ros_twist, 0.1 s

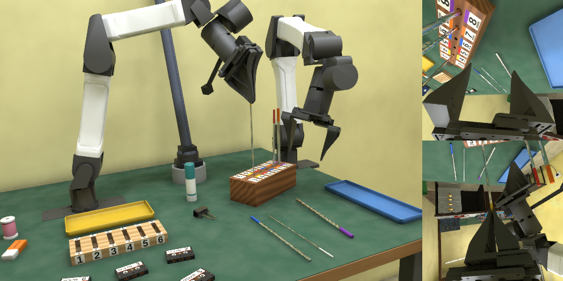R 222 92 1029, 62 35 -70, -50 87 0, 3. L 275 210 892, 5 -38 -92, 73 64 -23, 75. Camera 987 -324 1137, -90 37 -23, 39 92 -6

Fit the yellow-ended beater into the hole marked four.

right_twist: {linear: {x: 0.002, y: 0.007, z: 0.014}, angular: {x: 0.02, y: -0.01, z: 0.00}}
right_gripper: {position: 0.000}
left_twist: {linear: {x: 0.000, y: 0.000, z: 0.000}, angular: {x: 0.00, y: 0.00, z: 0.00}}
left_gripper: {position: 0.075}
